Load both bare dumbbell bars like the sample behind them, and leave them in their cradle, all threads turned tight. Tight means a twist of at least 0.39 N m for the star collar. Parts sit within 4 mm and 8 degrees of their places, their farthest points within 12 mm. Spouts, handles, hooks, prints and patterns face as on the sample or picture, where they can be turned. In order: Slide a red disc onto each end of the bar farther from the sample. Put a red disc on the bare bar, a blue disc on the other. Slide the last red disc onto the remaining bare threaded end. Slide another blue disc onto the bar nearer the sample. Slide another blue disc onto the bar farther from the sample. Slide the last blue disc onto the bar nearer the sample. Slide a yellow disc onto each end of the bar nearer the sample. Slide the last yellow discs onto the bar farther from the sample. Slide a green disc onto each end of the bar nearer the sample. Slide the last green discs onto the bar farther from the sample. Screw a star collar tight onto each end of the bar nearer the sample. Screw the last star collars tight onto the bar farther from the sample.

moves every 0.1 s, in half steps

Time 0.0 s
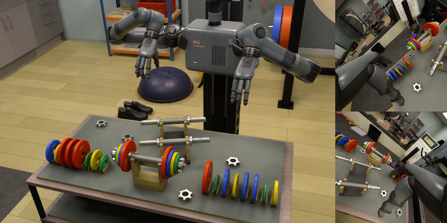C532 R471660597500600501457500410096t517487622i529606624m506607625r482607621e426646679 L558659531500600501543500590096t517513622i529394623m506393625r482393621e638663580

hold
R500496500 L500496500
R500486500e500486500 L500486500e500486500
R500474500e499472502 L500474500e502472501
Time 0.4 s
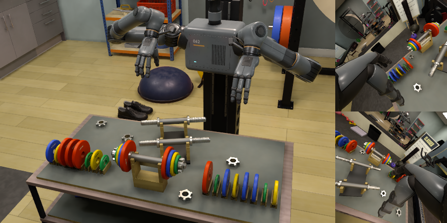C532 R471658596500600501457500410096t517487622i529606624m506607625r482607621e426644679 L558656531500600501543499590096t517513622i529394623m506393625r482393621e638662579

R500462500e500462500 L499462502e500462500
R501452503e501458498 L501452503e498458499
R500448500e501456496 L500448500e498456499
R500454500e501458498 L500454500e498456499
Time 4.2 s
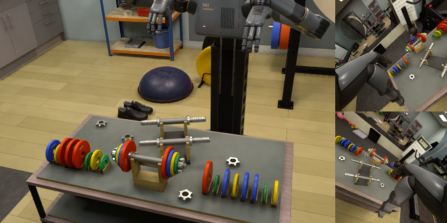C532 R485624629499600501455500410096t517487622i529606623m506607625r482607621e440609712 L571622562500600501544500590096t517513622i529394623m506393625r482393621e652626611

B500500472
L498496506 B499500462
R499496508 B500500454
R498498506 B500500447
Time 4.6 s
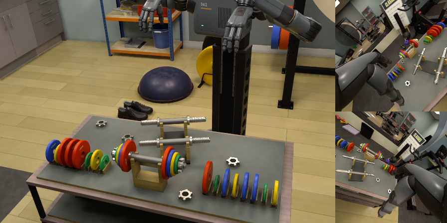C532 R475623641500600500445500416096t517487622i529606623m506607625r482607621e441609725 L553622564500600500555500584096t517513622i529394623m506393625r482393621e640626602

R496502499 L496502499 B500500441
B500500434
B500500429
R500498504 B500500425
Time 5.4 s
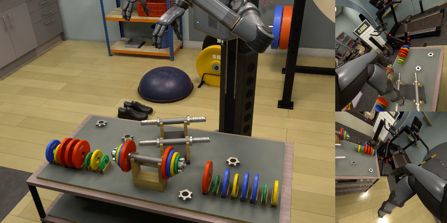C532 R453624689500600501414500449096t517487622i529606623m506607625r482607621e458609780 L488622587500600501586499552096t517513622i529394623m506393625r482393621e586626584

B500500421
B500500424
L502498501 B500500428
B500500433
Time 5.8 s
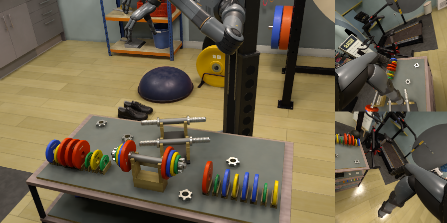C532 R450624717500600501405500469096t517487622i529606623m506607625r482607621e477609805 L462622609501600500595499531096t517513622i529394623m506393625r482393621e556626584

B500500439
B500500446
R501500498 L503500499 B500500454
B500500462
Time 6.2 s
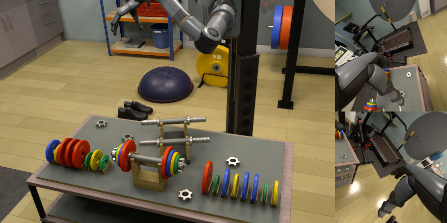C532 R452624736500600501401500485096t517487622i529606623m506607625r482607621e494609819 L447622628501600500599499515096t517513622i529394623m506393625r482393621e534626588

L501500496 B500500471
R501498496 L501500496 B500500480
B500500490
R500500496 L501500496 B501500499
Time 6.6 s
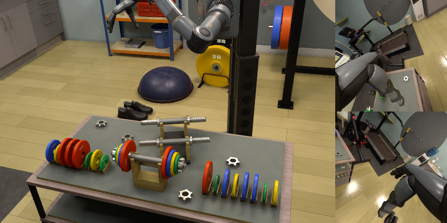C532 R454624742500600501400500490096t517487622i529606623m506607625r482607621e501609824 L443622634501600500599499510096t517513622i529394623m506393625r482393621e526626591

B502500509
B505500518
R500500500 B508500527
R499500497 L499502497 B510500535
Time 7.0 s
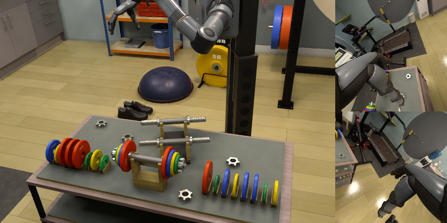C532 R450624735500600500401500484096t517487622i529606623m506607625r482607621e494609820 L445622626500600500599500516096t517513622i529394623m506393625r482393621e530626589

B512500543
R499500497 L501500496 B515501550
B517501556
B518501561
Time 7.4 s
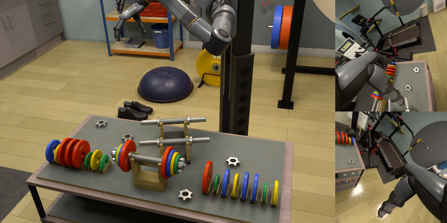C532 R441624714500600501405500469096t517487622i529606623m506607625r482607621e472609806 L454622606500600500595500531096t517513622i529394623m506393625r482393621e543626583

R499500497 B520501566
R501500498 B522501572
L501500498 B523502576
B523502580
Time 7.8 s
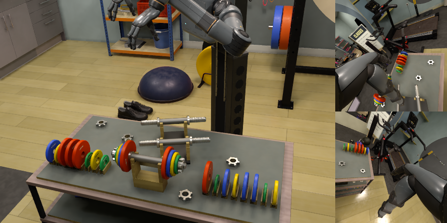C532 R435624683500600501414500449096t517487622i529606623m506607625r482607621e446609781 L471622580500600500586499552096t517513622i529394623m506393625r482393621e562626577

B524502581
B524502581
B525502581
L502500501 B524502580
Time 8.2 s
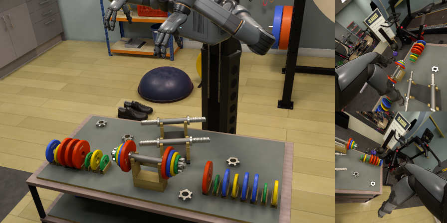C532 R436624648500600501430500429096t517487622i529606623m506607625r482607621e422609745 L497622557500600501570499571096t517513622i529394623m506393625r482393621e586626577

B524502578
B523502575
B522502571
B520502567
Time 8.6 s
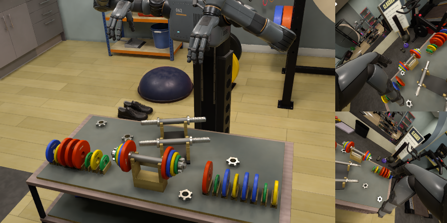C532 R445624616500600501448500415096t517487622i529606623m506607625r482607621e409609707 L525622542500600501552499585096t517513622i529394623m506393625r482393621e607626582

B518502561
L499498504 B517501555
B515501548
B513501542
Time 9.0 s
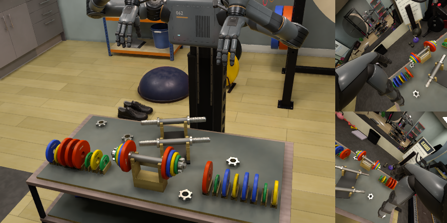C532 R456624595500600501462500407096t517487622i529606623m506607625r482607621e405609678 L547622536500600501537499593096t517513622i529394623m506393625r482393621e622626589

B510501535
B508501526
R499498504 L499498502 B505501518
R496500505 L495498502 B503501510
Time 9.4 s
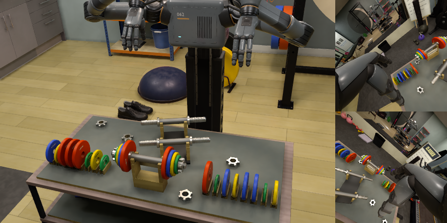C532 R462624587499600501469500405096t517487622i529606623m506607625r482607621e405609663 L557622534500600501531499595096t517513622i529394623m506393625r482393621e629626593

hold
hold
L502500501
R502498501
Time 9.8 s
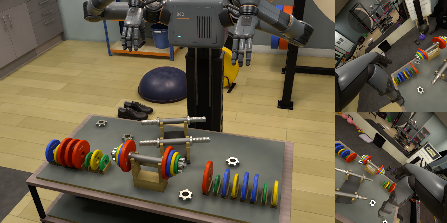C532 R461624587500600500469500405096t517487622i529606623m506607625r482607621e405609663 L556622534500600501530500595096t517513622i529394623m506393625r482393621e629626593

hold
L500500500
hold
hold
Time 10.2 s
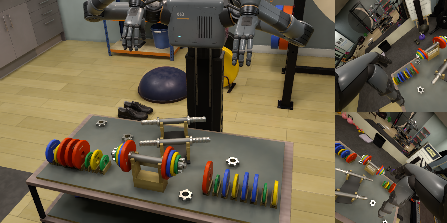C532 R462624587500600501469500405096t517487622i529606623m506607625r482607621e405609663 L557622534500600501530499595096t517513622i529394623m506393625r482393621e629626593

B500500500
hold
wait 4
Lr501507501
Lr503532498
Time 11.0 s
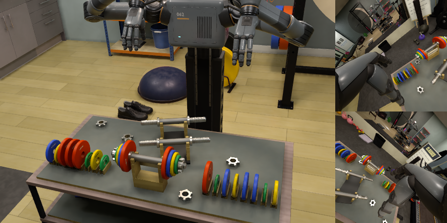C532 R462624587500600500469500405096t517487622i529606623m506607625r482607621e405609663 L557622534500600501530500595096t517513622i529394623m506393625r483398622e629626593

Lr505560475
Lr504555450
Lr502530454
hold
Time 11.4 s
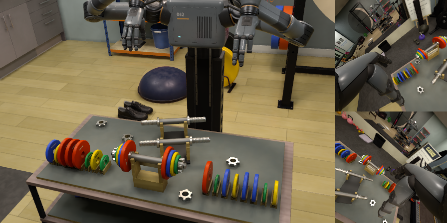C532 R462624587500600500469500405096t517487622i529606623m506607625r482607621e405609663 L557622534500600501530500595096t517513622i529394623m506393625r487460574e629626593

Lr500501493
Lr500499495
hold
Rr501494501
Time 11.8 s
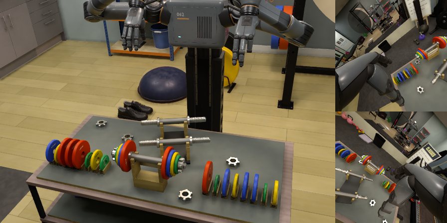C532 R462624587500600500469500405096t517487622i529606623m506607625r482607621e405609663 L557622534500600501530500595096t517513622i529394623m506393625r487460567e629626593

Rr503467498
Rr505439475
Rr504446454
Rr502472452
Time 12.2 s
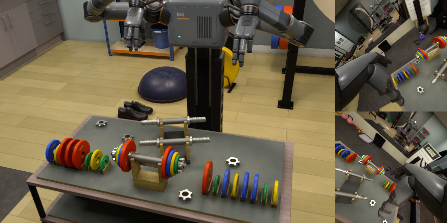C532 R462624587500600500469500405096t517487622i529606623m506607625r487542586e405609663 L557622534500600501530500595096t517513622i529394623m506393625r487459567e629626593

hold
Rr500499489
Rr500500496
Rr500500498
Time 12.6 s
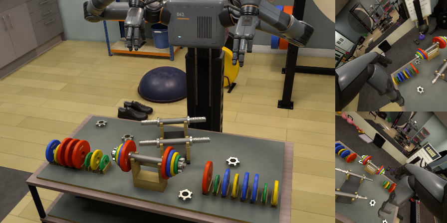C532 R462624587500600500469500405096t517487622i529606623m506607625r487540567e405609663 L557622534500600501530500595096t517513622i529394623m506393625r487459567e629626593

R504502501501498498500
R511504504503496493500
R521508506505494487500
R529510509506492483500e499506502
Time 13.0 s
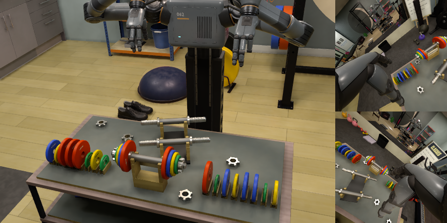C532 R465625588506600503473505404096t517487622i529606623m506607625r487540567e405610662 L557622534500600501530500595096t517513622i529394623m506393625r487459567e629626593

R536512512508490478500e496504509
R545510517509490469500e497514507
R552508520512490462500e497518507
R558502522514488456500e496518509
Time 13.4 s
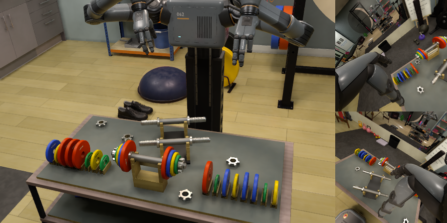C532 R477627592530595512484518403096t517487622i529606623m506607625r487540567e405612664 L557622534500600501530500595096t517513622i529394623m506393625r487459567e629626593

R560494523515488450500e500516511
R564482524517492444500e496522511
R562468523519494439500e496524509
R557454519521496433500e498524512
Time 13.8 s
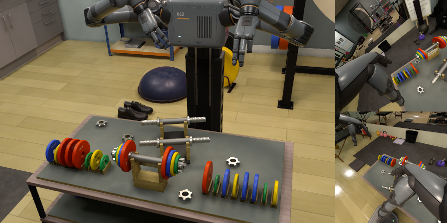C532 R492621598565571526501534406096t517487622i529606623m506607625r487540567e404617666 L557622534500600501530500595096t517513622i529394623m506393625r487459567e629626593

R547438511524502426500e497528518
R533424502527508423500e499526521
R514414490530512420500e499528521
R493410474534518415500e499528525
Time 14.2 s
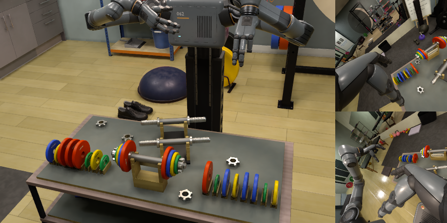C532 R499603597594517530519547414096t517487622i529606623m506607625r487540567e404622670 L557622534500600501530499595096t517513622i529394623m506393625r487459567e629626593

R466410453540524412500e500532522
R436416433541528413500e501530526
R407436418548534413500e502532529
R382460404552538413500e503532533
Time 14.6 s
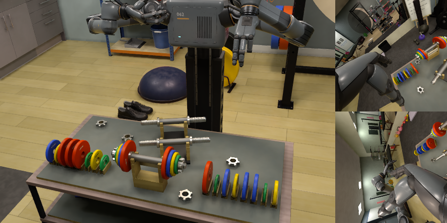C532 R482584580587450502534556425096t517487622i529606623m506607625r487540567e404628675 L557622534500600501530499595096t517513622i529394623m506393625r487459567e629626593

R361494398556540414500e504530529
R345532396561542418500e504526534
R334572401566544420500e505524532
R334610414570544422500e506524534
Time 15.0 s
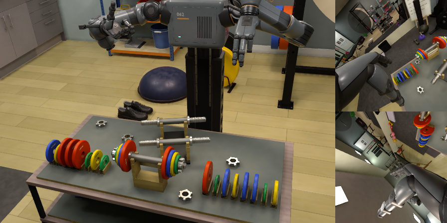C532 R446593557537422449549563440096t517487622i529606623m506607625r487540567e404634682 L557622534500600501530500595096t517513622i529394623m506393625r487459567e629626593

R339648433573542425500e506520534
R354680458576540428500e508522535
R375702485576538430500e506520536
R400714511575534432500e509516533
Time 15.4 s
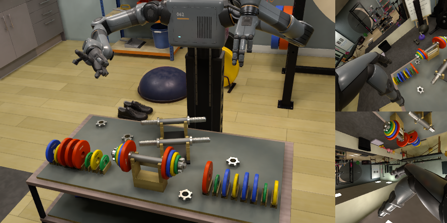C532 R414634549482458411568560458096t517487622i529606623m506607625r487540567e406638690 L556622534500600501530499595096t517513622i529394623m506393625r487459567e629626593

R426718536575530436500e509514533
R445676550569526447500e506508528
R462610550557518462500e504500518
R476568547549512472500e501494513
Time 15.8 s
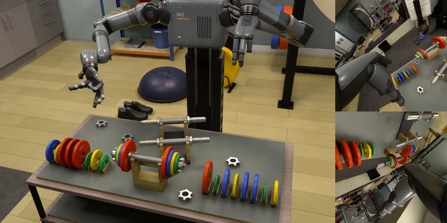C532 R402669559460512409582550471096t517487622i529606623m506607625r487540567e407639696 L556622534500600501530499595096t517513622i529394623m506393625r487459567e629626593

R491552548544506474500e500490511
R502536546539504470500e498488506
R503516533537510458500e495488496
R501498520533516453500e494488487
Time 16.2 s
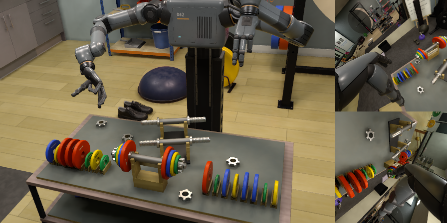C532 R402677568463548420592533478096t517487622i529606623m506607625r487540567e407637698 L557622534500600500530500595096t517513622i529394623m506393625r487459567e629627593

R505486515527518452500e494486487
R510484514524516458500
R512482513520512465500
R511482511518508470500
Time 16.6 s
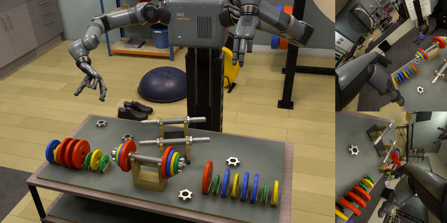C532 R405674572473570434595508471096t517487622i529606623m506607625r487540567e406634695 L557622534500600501530500595096t517513622i529394623m506393625r487459567e629626593

R510484508513506477500
R507488505508504484500
R505494504505502491500
R502496501503502497500
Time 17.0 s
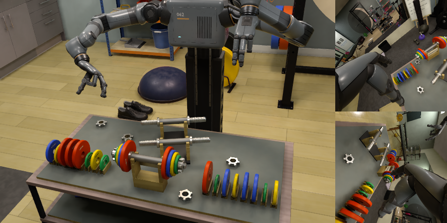C532 R406672573479577439595500468096t517487622i529606623m506607625r487540567e406634694 L557622534500600501530499595096t517513622i529394623m506393625r487459567e629626593

R502498501
hold
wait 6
R498502499t500501500 L500502500t500499500
R497508490t500506502i499494501m500494500 L496512494498506499500t500494502i499506501m500506500
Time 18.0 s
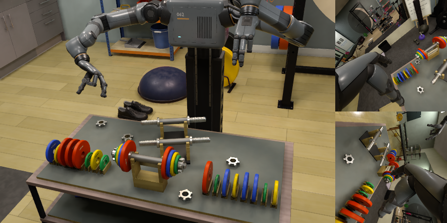C532 R406672573479577439595500468096t517487622i529606623m506607625r487540567e406634694 L557622534500600501530500595096t517513622i529394623m506393625r487459567e629626593

R493518478t500511502i499489501m500488500 L490526488494516498500t500489502i499511501m500512500
R486534458t500514501i499489500m500488500 L479548475491528495500t500486501i499511500m500512500
R480550441t500511500i499488500m500488500 L470570467488538493500t500489500i499512500m500512500
R476560429498500499500t500509499i499488500m500488500 L465584461484546492500t500491499i499512500m500512500
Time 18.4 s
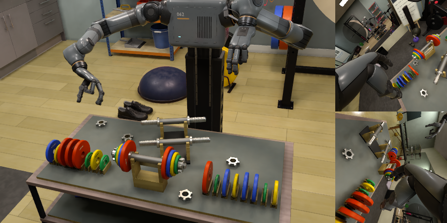C532 R403679565479577439595500468074t517502624i528592624m506593625r487540567e406640685 L552632529503600494549504587074t517498624i528408624m506407625r487459567e629632594

R473562424t500511500i499487500m500488500 L464590459484550492500t500489500i499513500m500512500
R475562424t500514500i499488500m500488500 L464590459483550494500t500486500i499512500m500512500
R475562424t500512500i499488500m500488500 L464590459481550493500t500488500i499512500m500512500
R477560429t500510500i499488500m500488500 L466590459481550493500t500490500i499510500m500512500
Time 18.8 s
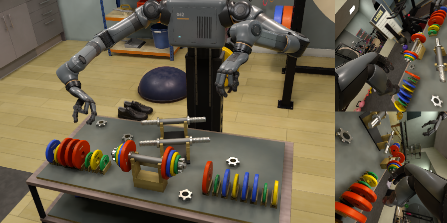C532 R398693548480577439595500468044t517516624i526576625m506577625r487540567e411649665 L544652519504598480578510562044t517484624i526424625m506423625r487459567e627640595

R479554437t500509500i500495500m500490500 L464590459484550492500t500492500i500505500m500505500
R485542456t500508500i500495500m500495500 L464588459484550492500t500498500i500503500m500504500
R490528475t500503500m500497500 L464588459481550493500t500497500
R493512491t500499500i500499500 L466588459481550493500t500496499i500503499m500504499r500500499
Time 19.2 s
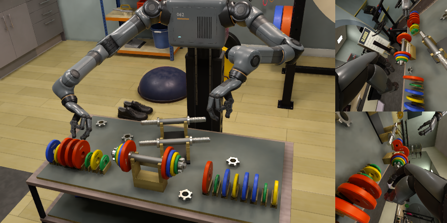C532 R395703538480577439595500468027t517525624i525568625m506568625r487540567e418651650 L537672510500594467596510527031t517478624i526430625m506430625r487459567e621646593

Rt500505499i500497499m500496499r500500499 L467588462483550494500t500498500i500501500m500501500r500501500
Rt500502500i500499500m500499500r500499500 L466586459484550492500i500499500
R500500500t500504499i500498500m500498499r500500499 L467588458482550491500
Rt500499500i500501500m500501500r500500501 L469584458482548491500
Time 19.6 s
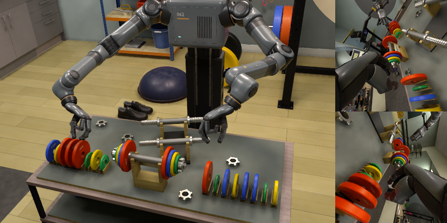C532 R394703537479577439595500468022t517527623i525566624m506566624r487540566e418651650 L529691500490590457599505488029t517476624i526431624m506431625r487460567e608650587

Ri500501500 L474576462484544492500r500499500
L480552473491526496500
L489532483496508499500
Rr500500499 L497514490
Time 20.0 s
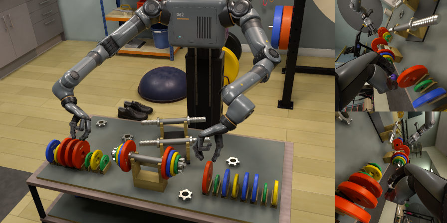C532 R394704537479577439595500468024t517527623i525567624m506566624r487540567e418651650 L524703494484587453595500468029t517476624i526430624m506431625r487459567e595650583

hold
hold
hold
R497508503 L502510501
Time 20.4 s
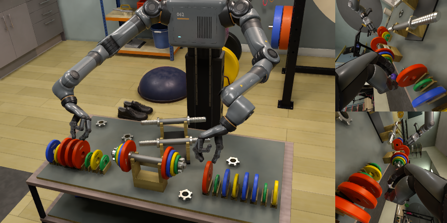C532 R394703537479577439595500468024t517526623i525567624m506566624r487540566e418651650 L524704493484587453595500468029t517476624i526430624m506431625r487459567e594650583

R493516506 L504522501
R493524508 L502530501
R496528505 L500532500
R499528502 L499530502
